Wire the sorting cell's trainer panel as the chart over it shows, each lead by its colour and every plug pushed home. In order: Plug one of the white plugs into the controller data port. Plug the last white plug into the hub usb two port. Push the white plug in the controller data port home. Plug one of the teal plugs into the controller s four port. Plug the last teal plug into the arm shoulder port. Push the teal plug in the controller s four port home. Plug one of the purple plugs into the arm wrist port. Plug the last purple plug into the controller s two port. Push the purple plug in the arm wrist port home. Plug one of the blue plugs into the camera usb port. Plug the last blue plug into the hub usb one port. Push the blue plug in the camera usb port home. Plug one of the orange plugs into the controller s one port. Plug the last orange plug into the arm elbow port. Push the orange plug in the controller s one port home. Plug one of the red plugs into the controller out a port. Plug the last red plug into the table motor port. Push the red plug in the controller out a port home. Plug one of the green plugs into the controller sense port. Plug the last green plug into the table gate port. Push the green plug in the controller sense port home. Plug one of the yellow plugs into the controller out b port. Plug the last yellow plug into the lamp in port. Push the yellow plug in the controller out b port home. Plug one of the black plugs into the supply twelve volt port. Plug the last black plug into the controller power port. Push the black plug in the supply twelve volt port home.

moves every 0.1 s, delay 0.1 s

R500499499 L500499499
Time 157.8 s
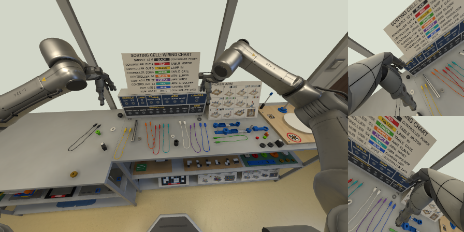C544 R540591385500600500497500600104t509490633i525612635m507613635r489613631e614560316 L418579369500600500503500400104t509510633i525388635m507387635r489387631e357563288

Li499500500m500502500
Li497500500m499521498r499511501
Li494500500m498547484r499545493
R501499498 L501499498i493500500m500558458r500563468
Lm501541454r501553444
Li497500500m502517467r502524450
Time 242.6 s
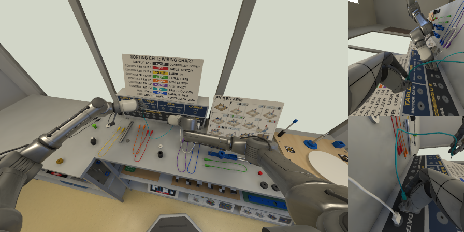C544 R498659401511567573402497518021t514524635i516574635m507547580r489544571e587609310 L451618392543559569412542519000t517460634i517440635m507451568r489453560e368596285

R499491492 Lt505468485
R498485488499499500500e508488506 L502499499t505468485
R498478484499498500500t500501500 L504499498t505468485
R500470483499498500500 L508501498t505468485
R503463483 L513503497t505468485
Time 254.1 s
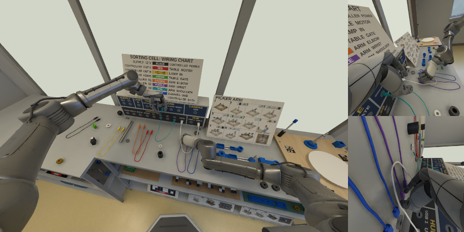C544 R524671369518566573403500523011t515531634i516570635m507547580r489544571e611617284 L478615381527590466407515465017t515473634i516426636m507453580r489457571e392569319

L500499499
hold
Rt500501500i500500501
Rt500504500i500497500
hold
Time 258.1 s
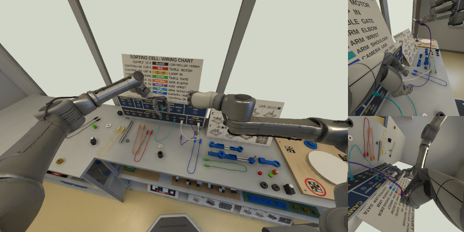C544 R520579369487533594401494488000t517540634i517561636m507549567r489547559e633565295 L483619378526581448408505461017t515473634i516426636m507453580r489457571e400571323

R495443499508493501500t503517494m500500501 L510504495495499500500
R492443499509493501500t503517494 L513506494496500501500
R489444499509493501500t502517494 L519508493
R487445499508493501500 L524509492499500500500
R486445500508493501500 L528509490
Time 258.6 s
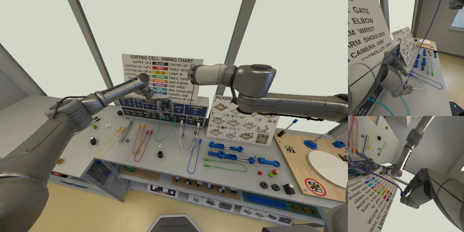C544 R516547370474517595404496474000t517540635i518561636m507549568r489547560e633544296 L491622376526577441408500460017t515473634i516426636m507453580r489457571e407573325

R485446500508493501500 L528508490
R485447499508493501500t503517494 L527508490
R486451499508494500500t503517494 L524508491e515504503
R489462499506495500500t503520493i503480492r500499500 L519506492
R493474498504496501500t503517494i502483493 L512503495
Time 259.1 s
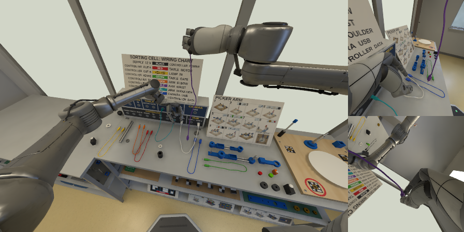C544 R509520370463505593407500463000t517540635i518561636m507549568r489547560e629529298 L505627371526576441408500460017t515473634i516426636m507453580r489457571e414576326

R496487499t503518494i503482493 L506501497
R498495499t503517494i503484493
Ri503484494
hold
hold
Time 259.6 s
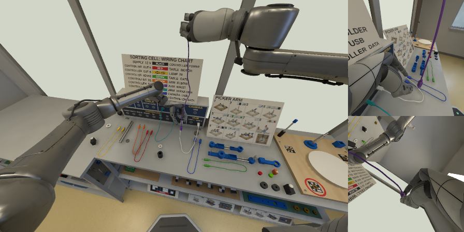C544 R508515370460502592408500460000t517540634i518561636m507549568r489546560e628528298 L507628371526576441408500460017t515473634i516426636m507453580r489457571e414576326

hold
R498499498
R497499498 L498500499
R497499498
hold
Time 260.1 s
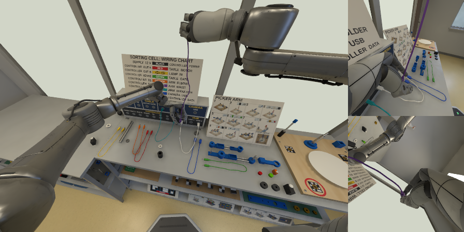C544 R507515370460502592408499460000t517540634i518562636m507549568r489546560e628528299 L507628371526576441408500460017t515473634i516426636m507453580r489457571e414576326

hold
hold
hold
hold
hold
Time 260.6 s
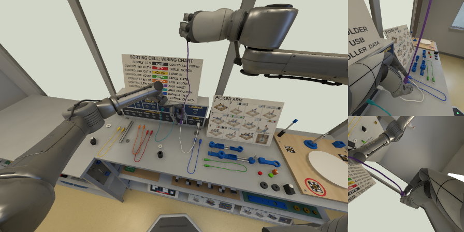C544 R507515370460502592408499460000t517540634i518562636m507549568r489546560e628528299 L507628371526576441408500460017t515473634i516426636m507453580r489457571e414576326

hold
hold
hold
hold
hold
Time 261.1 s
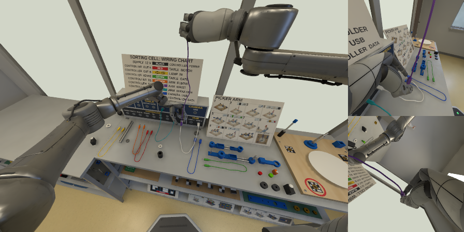C544 R507515370460502592408499460000t517540634i518562636m507549568r489546560e628528299 L507628371526576441408500460017t515473634i516426636m507453580r489457571e414576326

hold
hold
hold
hold
hold
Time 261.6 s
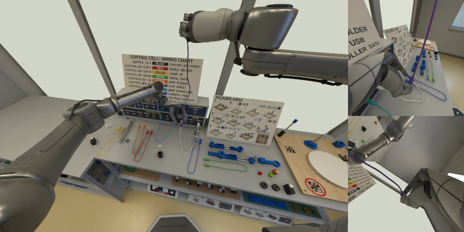C544 R507515370460502592408499460000t517540634i518562636m507549568r489546560e628528299 L507628371526576441408500460017t515473634i516426636m507453580r489457571e414576326

hold
hold
hold
hold
hold
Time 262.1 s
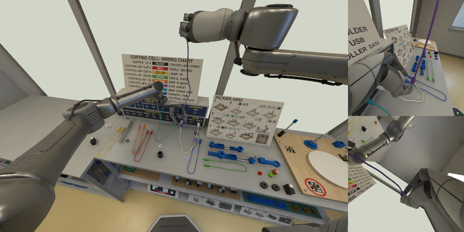C544 R507515370460502592408499460000t517540634i518562636m507549568r489546560e628528299 L507628371526576441408500460017t515473634i516426636m507453580r489457571e414576326

hold
hold
hold
Rt504516495i502483494
hold
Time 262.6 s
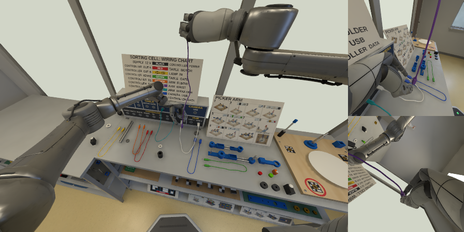C544 R507515370460502592408499460000t517540634i518562636m507549568r489546560e628528299 L507628371526576441408500460017t515473634i516426636m507453580r489457571e414576326

Rt504516495
Rt504516494
Rt504516494
Rt504516494
Rt504516494
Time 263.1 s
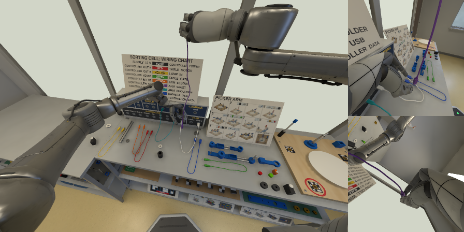C544 R507515370460502592408499460000t517540634i517562636m507549568r489546560e628528299 L507628371526576441408500460017t515473634i516426636m507453580r489457571e414576326

Rt504516495
hold
hold
hold
hold
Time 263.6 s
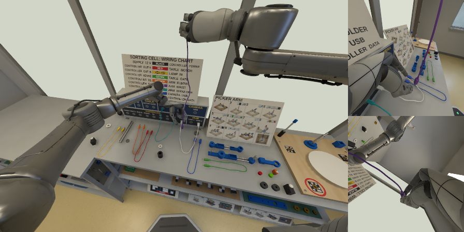C544 R507515370460502592408499460000t517540635i517562636m507549568r489546560e628528299 L507628371526576441408500460017t515473634i516426636m507453580r489457571e414576326

hold
hold
L500499497500502500500
L501500494500505500500
L503501492500508500500
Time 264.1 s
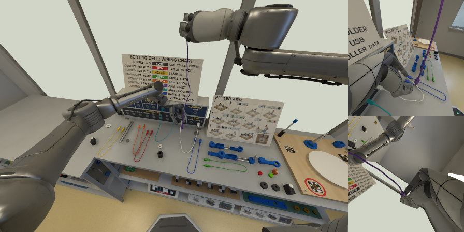C544 R507515370460502592408499460000t517540635i517562636m507549568r489546560e628528299 L507628371525576441408500461017t515473634i516426636m507453580r489457571e415576326

L504502490500511500500
L504502491500510500500
L502501493500507501500
R498499498 L500500496500504501500
L499499498
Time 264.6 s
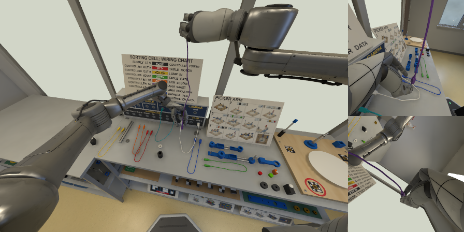C544 R507515370460502592408499460000t517540635i517562636m507549568r489546560e628528299 L508630367515576437403500476017t515473634i516426636m507453580r489457571e422577328

hold
hold
hold
hold
hold
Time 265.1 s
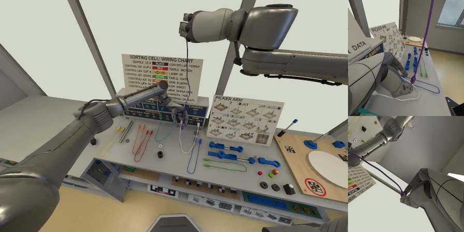C544 R507515370460502592408499460000t517540635i517562636m507549568r489546560e628528299 L508630367515576437403499477017t515473634i516426636m507453580r489457571e422577328

L499499497501500499500
L499499497501499499500
L499499497
L499499496
hold
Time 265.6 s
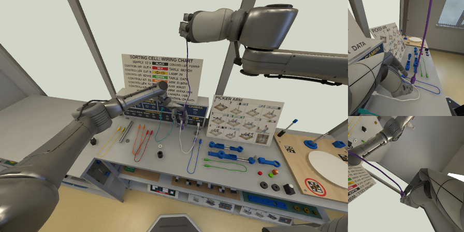C544 R507515370460502592408499460000t517540635i517562636m507549568r489546560e628528299 L509630366516577438403500476017t515473634i516426636m507453580r489457571e421577327

hold
hold
L499499495t501497500i500504500
L500499492t501496500i500506500
L500499490500501500500t501496500i500506500
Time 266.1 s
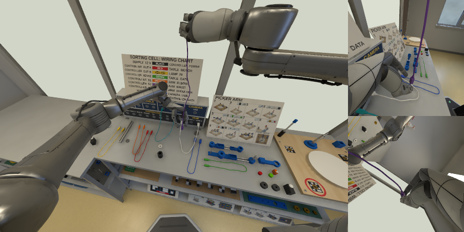C544 R507515370460502592408499460000t517540635i517562636m507549568r489546560e628528299 L509630365516577438403500476015t515471634i516428636m507453580r489457571e420578327

L500499490t500496500i500506500
L500499493499501500500i501506500
L499499497t501497500i501506500
Lt501497500i501506500
Lt501496500i501506500
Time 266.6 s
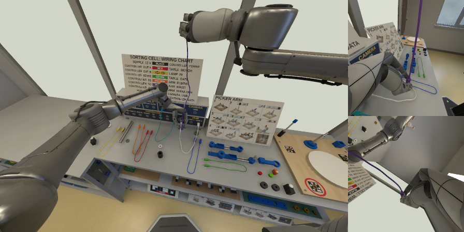C544 R507515370460502592408499460000t517540635i517562636m507549568r489546560e628528299 L509630362515576437403500477004t516466634i517438636m507453580r489457571e418578327

Li501506500
Lt499500500i500504499
Lt501488496i502514494m500500498r500500499
Lt502475490i504524487m500500496r500500497
Lt504466485i506530483
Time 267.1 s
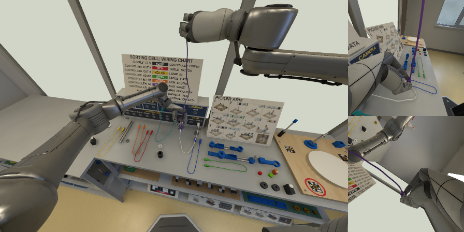C544 R507515370460502592408499460000t517540635i517562636m507549568r489546560e628528299 L509630362515576437403500477001t516465634i518442635m507453579r489457570e418578327

Lt504467485m500500497r500500497
Lt503468486i505530484m500500497r500500497
Lt504469486m500500497r500500497
Lt504469486m500500497r500500497
L499499499501500500500t504469486i506531483m500500497r500499497
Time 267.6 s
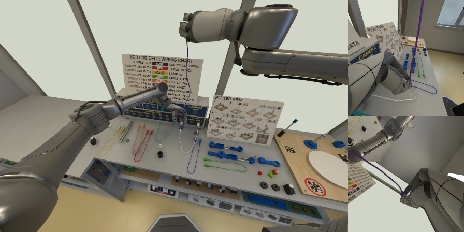C544 R507515370460502592408499460000t517540635i517562636m507549568r489546560e628528299 L509630362515576437403500477000t516462633i518442635m507453574r489457565e418578327

R498502499499501500500 L496498499503500499500t503469486m500500497r500499497e497495501
R497506499498502500500 L492498500506500499500t503469486m500500497e491496499
R495512499495503501500t504515495i503482493 L485497502510499498500t503469486m500500497r500499498e481498496
R493517500493504502500 L480496504514499496500t503469486m500499498
R493520501492505502500 L475496506517499495500t503469486m500499498r500499499
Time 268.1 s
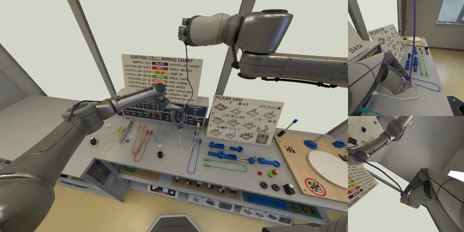C544 R506520370464508593407495464000t517540635i517562636m507549568r489546560e627531301 L504629364518584448403506477000t516462633i518442635m507453569r489455561e410576325

R493521502491505502500e493509510 L475496506518499495500t503469486m500499499r500498499
R493522501491506502500e493507510 L475497505518499496500t503469486
R493523501491506502500e492512512 L475497505519500496500t503469486
R493523501491505502500e491513512 L474497505519500495500t503469486
R494523502490505502500 L474497505519499495500t503469486
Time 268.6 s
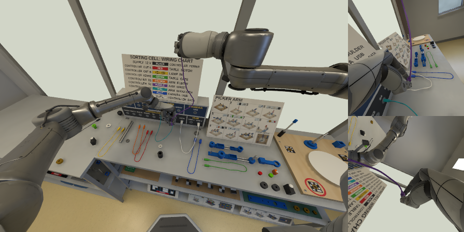C544 R504532372472520594404488474000t517540635i517561636m507549568r489546560e624535305 L493628369524594475404520480000t516462633i518442635m507452568r489453560e396576319

R494522502491506502500 L474497505518499495500t503469486
R494522502491506502500 L475498505518499495500t503469486
R494523502491506502500 L476498506519499495500t503469486
R494522502491506502500 L476499506519499496500t503469486e478506479
R494522502491506502500 L475498506519499496500t503469486e480508479
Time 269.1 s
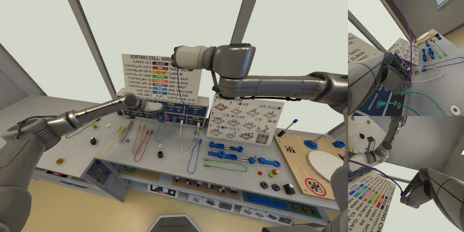C544 R501546374481536591403480488000t517540635i517561636m507549568r489546560e619542312 L479627374533594511407535488000t516462633i518442635m507452568r489453560e378580306

R494522502491505503500 L475499505518499495500t503469486e481510478
R494523502491505503500 L475500505518499495500t503469486
R494522502491506502500 L476499506519499495500t503469486
R494523503491506502500 L476499506519499495500t503469486
R495523503490506502500 L476500506519499496500t503469486
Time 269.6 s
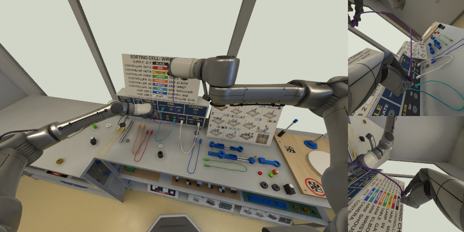C544 R498557376487549586403475500000t517540635i517561636m507549568r489546560e615548315 L468626379540583539410544499000t516462633i518442635m507452568r489453560e370584296

R495523502490506502500 L476500506519499496500t503469486
R495523502491506502500 L477501506519499495500t503469486
R495526503492505502500 L479506507517500496500t503469486
R497529506493504502500 L483513509514500497500t503469486
R500537509496503501500 L490526511510500498500t503469486
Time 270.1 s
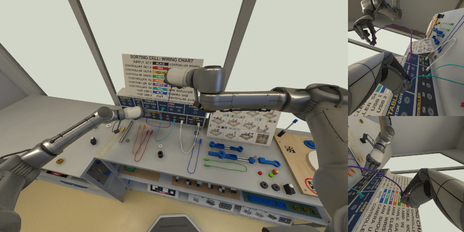C544 R496573378493563577405472515000t517540635i517561636m507549568r489546560e609557320 L455628385546561564414549514000t516462633i518442635m507452568r489453560e369601282

R502544511498502501500 L497538512506499498500t503469486e526532499
R503546512t504517494i504481492 L503544513t503469486
R503542511t503516495i503482493e499531494 L507543513t503469486
R503532507 L512535512500500501500t503469486
R502519504 L516526512t503469486
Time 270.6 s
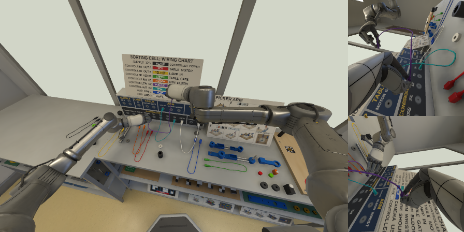C544 R497593384494564576406472517000t517540635i518561636m507549568r489546560e608571318 L456648391547557568415550516000t516462633i518442635m507452568r489453560e380614282

R501508501 L519517512t503469486
L521512511t503469486
L522509511t503469486
L520509509t503469486
L516506507t503469486
